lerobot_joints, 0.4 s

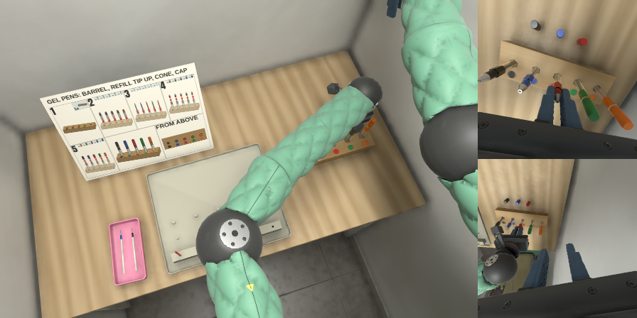R joints 108 -13 114 46 51 101 -46, 993 -385 413, -30 -8 -95, 28 -96 -1, 30. L joints 89 0 -103 67 93 -77 67, 845 -236 122, 0 0 -100, -2 -100 0, 11. Torso joints 719. Base. Camera 534 220 1068, 34 -14 -93, -38 -92 0
{"right_j1.pos": 108.1, "right_j2.pos": -12.8, "right_j3.pos": 114.3, "right_j4.pos": 45.7, "right_j5.pos": 51.1, "right_j6.pos": 100.9, "right_j7.pos": -46.0, "right_grip.pos": 27, "left_j1.pos": 88.5, "left_j2.pos": -0.3, "left_j3.pos": -102.7, "left_j4.pos": 67.5, "left_j5.pos": 92.9, "left_j6.pos": -77.4, "left_j7.pos": 66.8, "left_grip.pos": 10, "t1.pos": 718.6, "forward.pos": 0.0, "left.pos": 0.0, "turn_left.pos": 0.0}

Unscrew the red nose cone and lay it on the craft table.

{"right_j1.pos": 108.1, "right_j2.pos": -12.8, "right_j3.pos": 114.3, "right_j4.pos": 45.6, "right_j5.pos": 51.1, "right_j6.pos": 100.9, "right_j7.pos": -45.9, "right_grip.pos": 27, "left_j1.pos": 89.2, "left_j2.pos": -0.4, "left_j3.pos": -103.8, "left_j4.pos": 67.6, "left_j5.pos": 93.8, "left_j6.pos": -76.4, "left_j7.pos": 119.1, "left_grip.pos": 0, "t1.pos": 718.3, "forward.pos": 0.0, "left.pos": 0.0, "turn_left.pos": 0.0}
